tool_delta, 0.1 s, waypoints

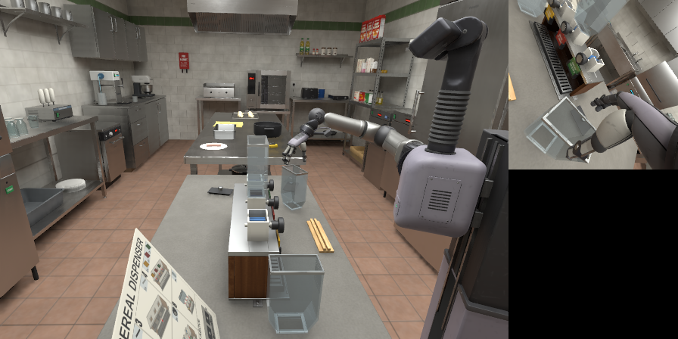R 179 348 1121, 0 100 0, -91 0 -42, 76, tips 12 -5 105, 20 83 106, 5 83 106, -8 34 55. Base. Camera 563, 1 33 94, 100 -2 0

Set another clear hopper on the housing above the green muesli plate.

R500500511500500500499t500500500i500499500m500500500r500500499 B500500500
